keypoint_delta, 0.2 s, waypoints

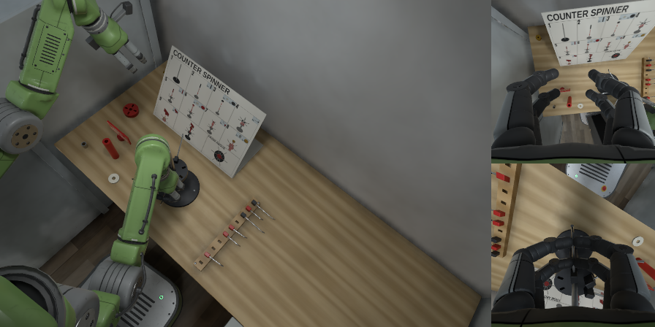R -169 951 336, -2 100 -5, -98 -1 21, 0, tips 18 -7 131, 18 7 131, -18 7 131, -18 -7 131. L -259 702 644, 25 94 23, 67 0 -74, 44, tips 18 30 147, 18 -30 146, -18 -30 146, -18 30 146. Base. Camera 1938, 7 90 43, 100 -8 0

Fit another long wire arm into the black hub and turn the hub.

R503500499505499500496499500t500508494i500486491m500486491r500514491 L500500500503500496497500503t500500499i500500500m500500500r500500500 B500500500
